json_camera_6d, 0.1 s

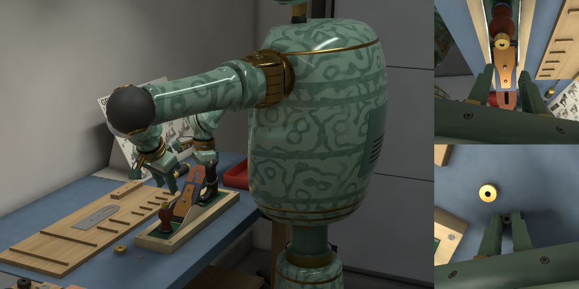R -43 126 2027, -1 96 29, -31 -28 91, 14. L -128 104 1646, 22 70 68, -76 -32 57, 36. Base. Camera 1616, 0 -95 -30
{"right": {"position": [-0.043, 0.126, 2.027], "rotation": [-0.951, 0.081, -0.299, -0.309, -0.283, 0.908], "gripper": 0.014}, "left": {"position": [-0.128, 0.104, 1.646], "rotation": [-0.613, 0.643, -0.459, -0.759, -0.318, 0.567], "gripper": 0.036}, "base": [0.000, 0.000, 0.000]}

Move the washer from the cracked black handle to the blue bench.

{"right": {"position": [-0.043, 0.127, 2.027], "rotation": [-0.951, 0.079, -0.300, -0.310, -0.282, 0.908], "gripper": 0.010}, "left": {"position": [-0.103, 0.101, 1.696], "rotation": [-0.415, 0.815, -0.405, -0.863, -0.212, 0.458], "gripper": 0.036}, "base": [0.000, 0.000, 0.000]}
